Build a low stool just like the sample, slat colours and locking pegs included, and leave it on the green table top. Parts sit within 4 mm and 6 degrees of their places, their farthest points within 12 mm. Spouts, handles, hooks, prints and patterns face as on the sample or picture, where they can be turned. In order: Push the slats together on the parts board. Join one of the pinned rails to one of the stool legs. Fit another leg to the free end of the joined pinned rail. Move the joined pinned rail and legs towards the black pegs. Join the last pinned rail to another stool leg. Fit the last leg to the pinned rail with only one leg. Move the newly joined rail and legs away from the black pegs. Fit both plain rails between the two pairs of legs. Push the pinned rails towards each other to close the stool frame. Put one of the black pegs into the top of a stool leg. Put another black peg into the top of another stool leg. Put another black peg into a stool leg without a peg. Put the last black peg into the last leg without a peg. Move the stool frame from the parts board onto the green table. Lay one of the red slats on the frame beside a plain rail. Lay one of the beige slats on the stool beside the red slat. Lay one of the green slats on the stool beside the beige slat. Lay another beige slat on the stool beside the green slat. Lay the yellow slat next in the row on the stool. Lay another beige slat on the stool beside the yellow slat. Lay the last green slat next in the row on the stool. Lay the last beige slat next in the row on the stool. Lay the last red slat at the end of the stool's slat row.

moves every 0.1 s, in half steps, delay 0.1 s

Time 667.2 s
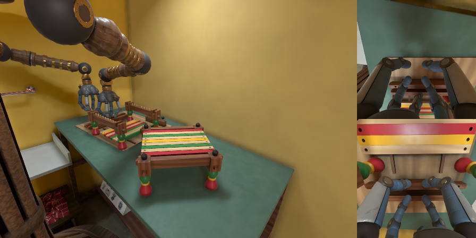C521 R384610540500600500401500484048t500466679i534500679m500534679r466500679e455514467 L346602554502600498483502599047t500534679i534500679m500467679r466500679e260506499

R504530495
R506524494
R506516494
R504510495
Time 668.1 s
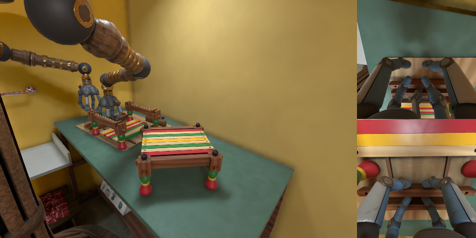C521 R385616540499600500401499484046t500467679i533500679m501532679r468499678e456517466 L346602554502600498483502599047t500534679i534500679m500467679r466500679e260506499

Rt500505500i495500500m499496500r504501500
R500500496t500505500i495500500m499494500r505501500
Rt500500499i494500500m499499500r505501500
Rt500506497i492500496m500491496r508500496
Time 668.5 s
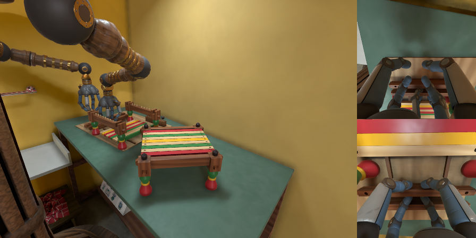C521 R385616539499600500401499484038t500471679i529500680m500529680r471500680e455517466 L346602554502600498483502599047t500534679i534500679m500467679r466500679e260506499

Rt500517491i477500486m500476486r523500486
Rt500526485i464501476m501463476r536499476
Rt500527484i464503475m502463475r537497475
Rt500524485i469508479m505467478r535493477
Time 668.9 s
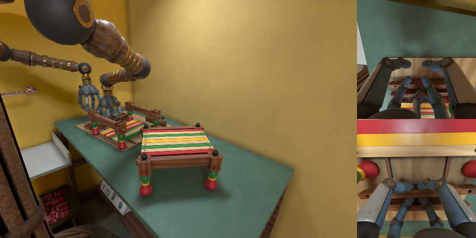C521 R385617539499600500401499484025t500477676i520493674m496521675r479507675e455518466 L346602554502600498483502599047t500534679i534500679m500467679r466500679e260506499

Rt500519489i478512487m507475485r524488486
Rt500515491i482514490m507480488r518485489
Ri482515490m508480488r518483489
Ri482516489r519482488
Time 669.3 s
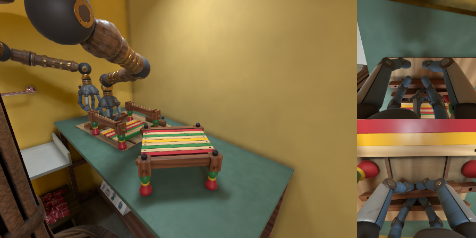C521 R385617539500600500401500484025t500477676i520493675m496521675r479507675e455517466 L346602554502600498483502599047t500534679i534500679m500467679r466500679e260506499

hold
Rt500516491i481518489m510480488r519480488
R501494497
R501482497t499517490i481520488m511480488r519478487
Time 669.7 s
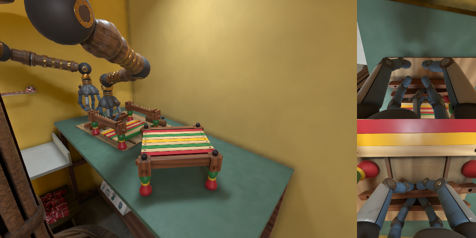C521 R385616539500600500401500484025t500476677i520493675m496521675r479506675e455517466 L346602554502600498483502599047t500534679i534500679m500467679r466500679e260506499

R501468497e499480507
R501448497t499517490i481521487m512479487
R503430498t499518489i479522486m513477486r522478486
R503424496t499521487i475522483m513474483r525476482
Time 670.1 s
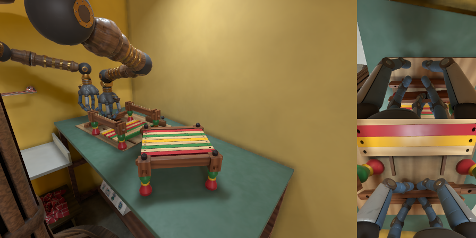C521 R385606540500600500401500484025t500477676i520494675m496521676r479506675e459512468 L346602554502600498483502599047t500534679i534500679m500467679r466500679e260506499

R501424497t499524485i472522480m513470480r529475479
R501426497t499525484i470523478m514469478r530474477e504464507
R501424497t499525484i470524478e504460507 L503498498
R505422493t499525484e508460507 L515500494
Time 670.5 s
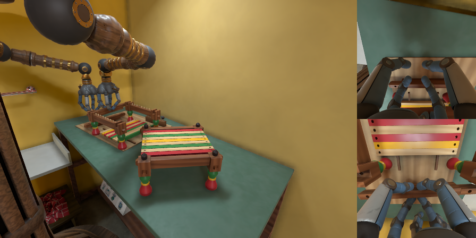C521 R385589539499600501401500484025t500477676i520494675m496521676r479506675e462503469 L346602555502600498483502599048t500534679i534500679m500467679r466500679e260505499

R512422489500500500500t499525483i471525477m515468477e516460505 L533502489
R523422480501500502500t499525483m516468477 L563506481
R536422471t499524484 L587510475501500502500
R552432457500502504500t498524484 L598512471504500503500e571514541
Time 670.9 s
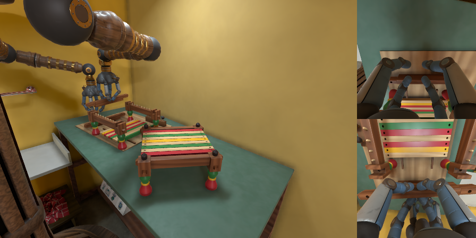C521 R390572536499600502401499484024t500477676i520494675m496521676r479506675e471495468 L358604551502600498483502599048t500534679i534500679m500467679r466500679e268509504

R566448445501502506500t498524485m517468477 L594510471504500503500
R580470437504502507500t498524485e603498454 L570506477
R586490429504502507500t498524484m518468476e607504445 L541504487
R591504424501502506500t498524484m518468477e605514434 L517500493
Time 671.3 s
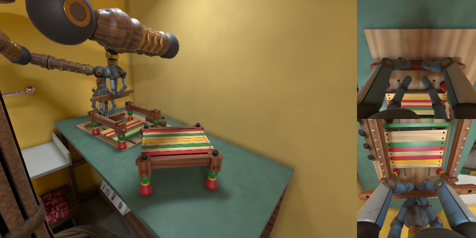C521 R406565523494600505401495486024t500477676i520494675m496521676r479506675e495493457 L374606547500600500483500599048t500534679i534500679m500467679r466500679e279511510

R594514422501502506500t498524484m519468477e607528420 L504498495
R596518421504502507500t498524484r530474478e603530410
R596518421502502508500t498524484e596526405
R597516423502502508500t498524484m520468476e589522397
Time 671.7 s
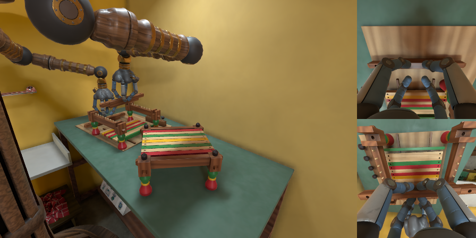C521 R427569506489599509401490487024t500477676i520494675m496521676r479506675e518498437 L375606547501600500483500599048t500534679i534500679m500467679r466500679e279511510

R595518424503502505500t498524484e583526390
R586516429503502505500t498524484m521468476e570522392
R573516439501500506500t498524484r529474478e553516406
R547518460t498524484
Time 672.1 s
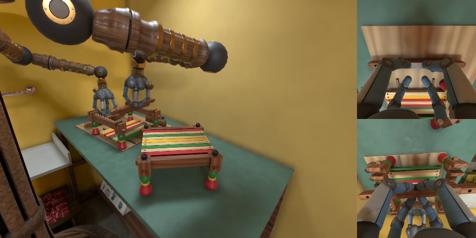C521 R446573491484598512402485488025t500477676i520494675m496521676r479507675e535503413 L375606546501600500483500599048t500534679i534500679m500467679r466500679e279511510

R520522482t497524484m522468476
R504514495t497524484
Rt497525484
Rt497525484
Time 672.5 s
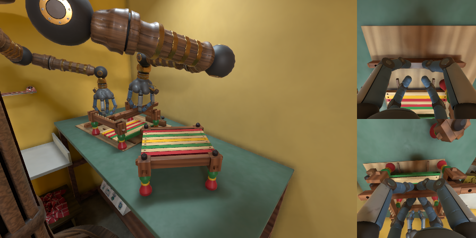C521 R449576489484598511402485488025t500477676i520494675m497521676r479507675e536505409 L375606547501600500483500599048t500534679i534500679m500467679r466500679e279511510

Rt497525484
R501498497t497525483 L501498497
R500500500500502500500t497525483m523468475 L499502498
R498504501499504498500t497525483 L498506501
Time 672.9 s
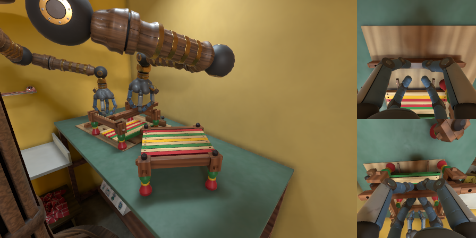C521 R449576489484598511402485488024t500477676i520494675m497521676r479507675e536505410 L375606547501600500483500599048t500534679i534500679m500467679r466500679e279511510

R498506501499504498500t497525483 L498508501
R501506502499504498500t497525483 L497508499501500502500
R500506500t497525483 L499508498
R499506498499502498500t497525483 L499508498
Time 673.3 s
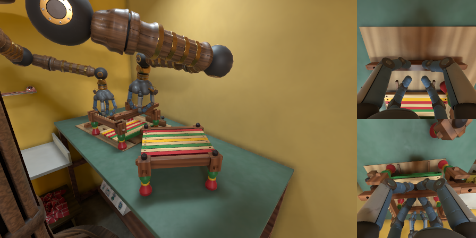C521 R449578490485598510401486491024t500477676i520494675m497521676r479507675e535505411 L374608547500600500483500599048t500534679i534500679m500467679r466500679e280512510

R499508498t497525483 L499508498
R499508498t497525483r529474478 L498508501
R501508497t497525483 L500508500
R501506497t497525483 L499508498
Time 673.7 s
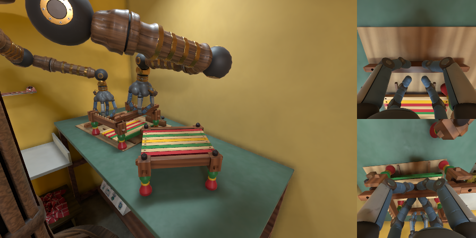C521 R448580490486599510401487492024t500477676i520494675m497521676r479507675e534506411 L374611547500600500483500599048t500534679i534500679m500467679r466500679e280513510

R501504497t497525483i470525478 L499508498
R501504497t497525483 L499508498
R501504497t497525483 L501508497
R501504497t497525483 L501508497
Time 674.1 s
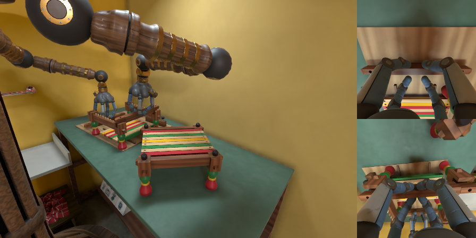C521 R449582490486599510401487492024t500477676i520494675m497521676r479507675e534507411 L374613548500600500483500599048t500534679i534500679m500467679r466500679e280515509

R501504497t497525483 L501508497
R503502496t497525483 L501508497
R504500495499500498500t497525483 L499508498
R503500494497500495500t497525483r530474478 L499508498
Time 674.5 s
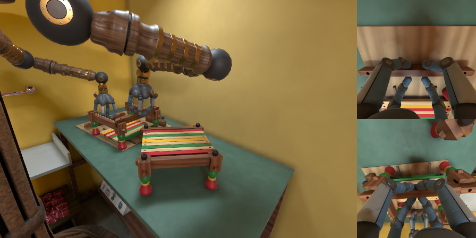C521 R449583490487599510401487492024t500477676i520494675m497521676r479507675e534508411 L374615547500600500483500599048t500534679i534500679m500467679r466500679e281516509

R501500497491500489500t496525483 L499508498
R499500498489500485500t496525483 L499508498
R497500499488500482500t496525483
R496502500488500482500t496525483
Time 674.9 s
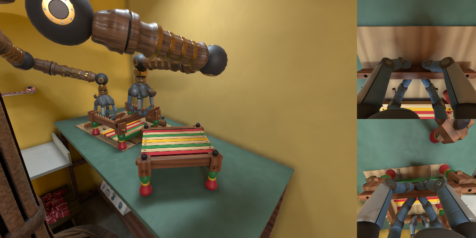C521 R449583489497600502400497493025t500477676i520494675m497521676r479507675e530503420 L374617548500600500483500599048t500534679i534500679m500467679r466500679e281517509

R497506499t496525483i471525478
R499508498498500497500t496525483
R501508497t496525483
Rt496525483e497498504
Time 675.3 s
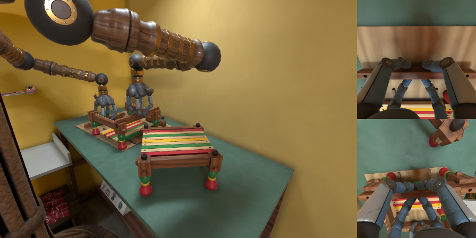C521 R449584490502600499400502493024t500477676i520494675m497521676r479507675e527502425 L374617547500600500483500599048t500534679i534500679m500466679r466500679e281517509

Rt496525482r530474477
Rt496525482
Rt496525482 Lt500497500i498500500m500503500r503500500
R501510497t496525483 Lt500495500i496500500m500505500r505500500
R501516497t496525483 Lt500495500i496500500m500506500r506500500
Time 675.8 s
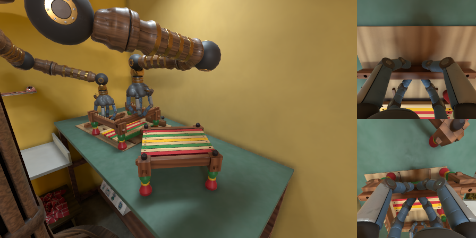C521 R449584490502600499400502493024t500477675i520494675m497521675r479507675e527502425 L374617547500600500483500599045t500532679i533500679m500467679r467500679e281517509

R501522497t496525483 Lt500495500i495500500m500500499r506500499
R501526497t496525483 Lt500495500i495500500r506500499
R501524497t496525483 Lt500500499i495500500r501500499
R501522497t496525483 Li495500500m500499500
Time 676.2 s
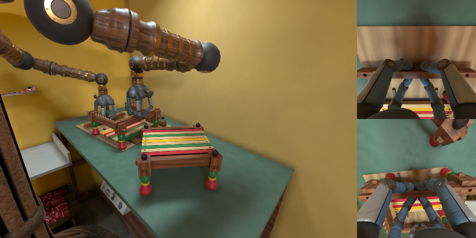C521 R449587490502600499400502493024t500477675i520494675m497521675r479507675e527504425 L374617547500600500483500599039t500527679i528500679m500469678r472499679e281517509

R501520497t496525483 Lt500489495i486500493m500515494r517502492
R501520497t496526483 Lt500477489i471499482m500530484r532501482
R501520497t500523486i469506478m503467477r531493478 Lt500470483i462499472m501540475r542501472
R501522497 Lt500474484i465496475m503534478r539506473
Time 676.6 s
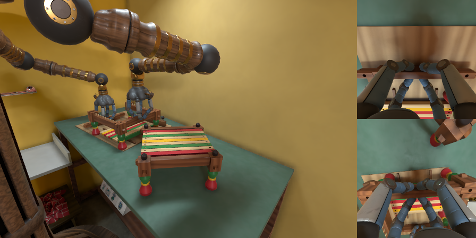C521 R449589490502600499400502493024t500477675i520494674m497521675r479507675e527505424 L374617547500600500483500599026t500522677i520505676m496476676r476494677e281517509

R501522497 Li471491480m506531480r537512474
Ri473508481m506469479r529491481 Li475485483r533517477
R499518498498498501500 L502498499i475483483r532519477
Li475482482r532520476
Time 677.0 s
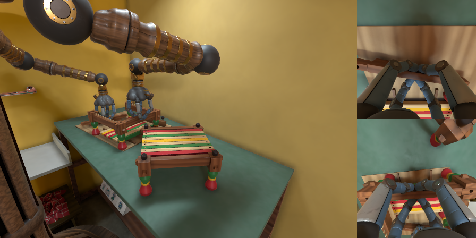C521 R449589490502600499400502493022t500478675i517491672m494520674r481510673e527505425 L374617547500600500483500599022t500520676i516509673m497478675r480489675e282517509

L502496499i475481482m506530480r533521476
R501510497 L502484499t500477485i475480483r533523476
R501502497500500500500 L501470497i475479483r533524476
R501500497 L499452498i475477482m507530480r533525475e495472507
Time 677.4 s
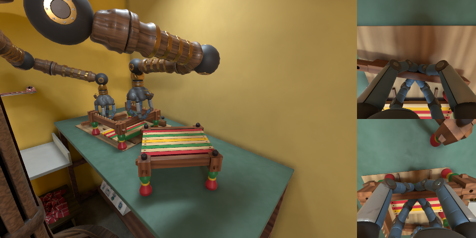C521 R449589490502600499400502494022t500478675i517492672m494520674r481510673e527505425 L374615547500600500483500599022t500520676i516509673m497478675r480489675e281516509

L499436498i475476482r533526475e494462510
L501430497t500477484i475475482m508530480r533527474
L503430496i475474482r534529474
L507428492499498498500
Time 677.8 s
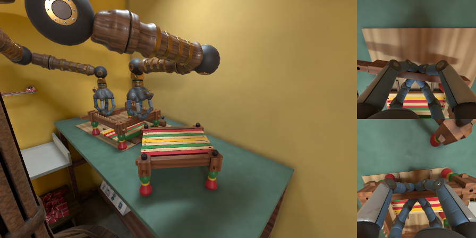C521 R449589490503600499400502494022t500478675i517491672m494520674r481510673e527505425 L374602547500600500483500599022t500519676i516508673m497478675r480490675e278508510

L514428488498496497500t499477484i475473481m509530479r534529473
L525428479495494496500e509470511
L538428470494490494500
L555438458492484490500
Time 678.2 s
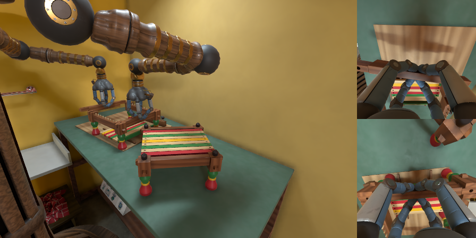C521 R449589490502600499400502494022t500478675i517491672m494520674r481510673e527505424 L378586544503600499479502598022t500519676i516508673m497478675r480489675e278501512

L568450449490482487500
L569464448489482485500t499476484m510531479e525516509
L561478453490484487500e522518506
L538498470493490492500e518520504
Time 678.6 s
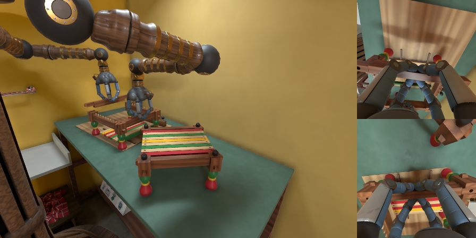C521 R449589490502600499400502494022t500479675i517492672m494520674r481510673e527505424 L392576534513599493467511594022t500519676i516508673m497478675r480489675e282504513

L516512484497496495500t499476484m511531479e509518500
L503512494
hold
Lt499476483m512531478
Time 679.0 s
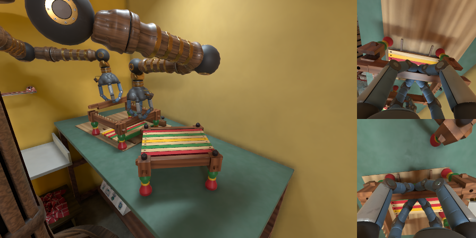C521 R449589490502600499400502494022t500478675i517491672m494520674r481510673e527505424 L396578531516598492464514592022t500519676i516508673m497478675r480489675e283506513

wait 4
Lt499476483m513531478r533529474
Lt499476483
Lt499476483
Lt499476483m514531478
Lt499475483
L499500498t499475483
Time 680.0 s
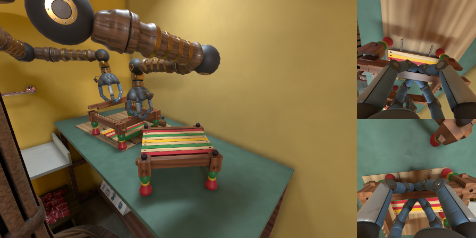C521 R449589490502600499400502494022t500479675i517491672m494520674r481510673e527505424 L396578531517598491464514592022t500519676i516508673m497478675r480489675e283506513

L499502498499502503500t498475483
L498504497t498475482
L498504497499502503500t498475482m514531477
L498506497t498475482m515531477
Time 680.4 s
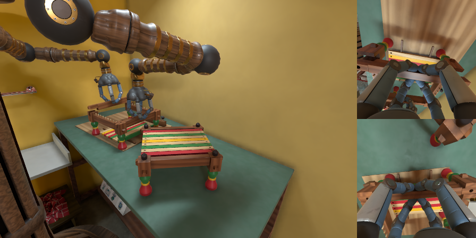C521 R449589490502600499400502494022t500479675i517491672m494520674r481510673e527505424 L395580531515598491465514593022t500519676i516508673m497478675r480489675e283506513

L500508496t498475482
L501508497t498475482
L501506497t498475482
L501504497t498475482
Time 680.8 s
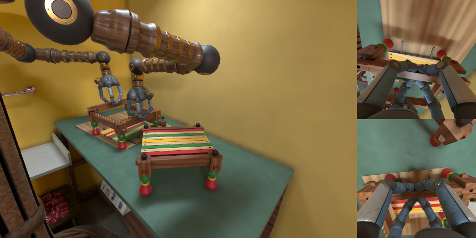C521 R449589490502600499400502494022t500479675i517491672m494520674r481510673e527505424 L395582530515598490465514593022t500519675i516508673m498478675r480489675e284508513

L501504497t498475482r532530475
L499504498t498475482m516532477
L499504498t498475482
L499502498t498475482
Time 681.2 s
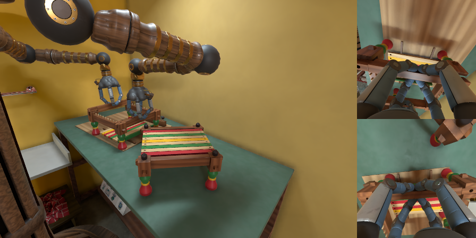C521 R449589490502600499400502494022t500479675i517491672m494520674r481510673e527505424 L395583530515598491465514593022t500519675i516509673m498478675r480489675e284509513

Rt500521487m506469479r529490480 L499502498t498475482
L500500500501500502500t498475482
L498500501502500503500t498475482
L497500499507500508500t498475482
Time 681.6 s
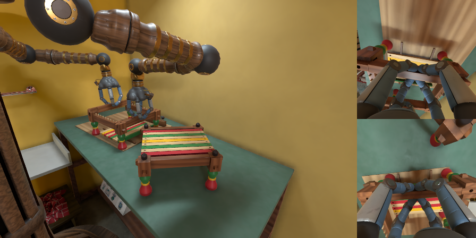C521 R449589490502600499400502494022t500478675i517491672m494520674r481510673e527505424 L395584531513599491465513593022t500519675i516508673m498478675r480489675e284508513

L499498498510500513500t498475482m517532477
L501500497511500516500t498475481
L501502497513500520500t498475481
L501504497511502516500t498475481m517532476
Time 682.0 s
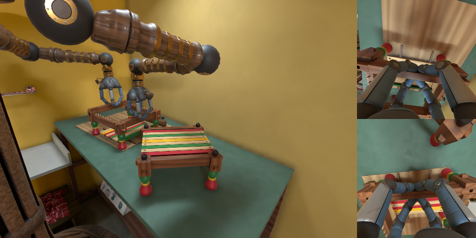C521 R449589490502600499400502494022t500479675i516492672m494520674r481510673e527505425 L395584531502600499464502593022t500519675i516508673m498477675r480489675e291504517

L502508499t498475482
L499508498t498475482
Lt498475482m518532476r531530476
Lt498475482
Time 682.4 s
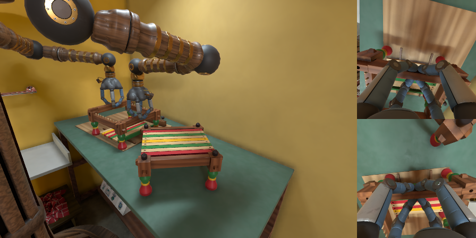C521 R449589490502600499400502494022t500478675i516491672m494520674r481510673e527505425 L395585531499600501464498593022t500519675i516508673m498477675r480489675e293503518

Lt498475482
Lt498475482
L499510498t498475482
L499516498500500500500t498475482
L499522498t498475481m519532476
L499528498t497475482i475473482
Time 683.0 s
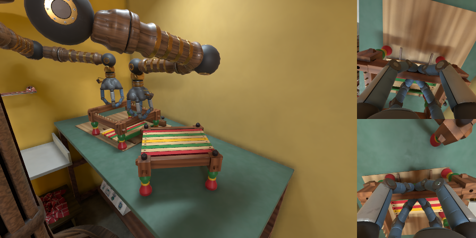C521 R449589490502600499400502494022t500478675i516491672m494520674r481510673e527505424 L396586531499600501464499593022t500519675i516508673m498477675r480489675e293504517

L499530498t500479486i472492480m502531479r532511477e504510500
L496528497
L497526499
L499526498
